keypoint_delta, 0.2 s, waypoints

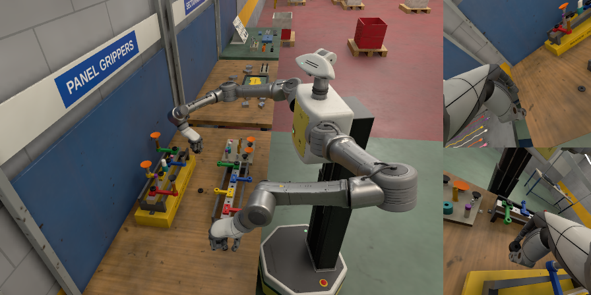R -190 970 1328, -1 100 -1, 82 0 -57, 13, tips 15 30 134, 16 69 135, 7 48 68, -11 46 60. L -30 802 573, 0 100 0, 99 0 -15, 26, tips 14 -21 134, 16 -80 136, 7 -47 80, -11 -44 71. Base. Camera 1134, -3 58 81, 100 5 0

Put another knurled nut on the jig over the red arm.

R518494453511500488495500514t500517495i502485495m500499500r500499500 L500500500505500500496500501t500500500i499500500m500500500r500500500 B500500500
